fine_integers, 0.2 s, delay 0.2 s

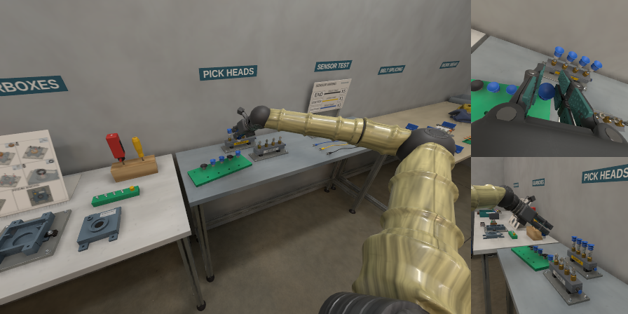R 822 -459 1042, 80 -4 -60, -5 -100 0, 28. Camera 128 -45 1424, 73 -41 -55, -50 -87 0
82161,-45860,104234,27896,-719,13902,2788

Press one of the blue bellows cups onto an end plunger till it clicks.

81386,-55935,104780,27753,-1265,13872,42
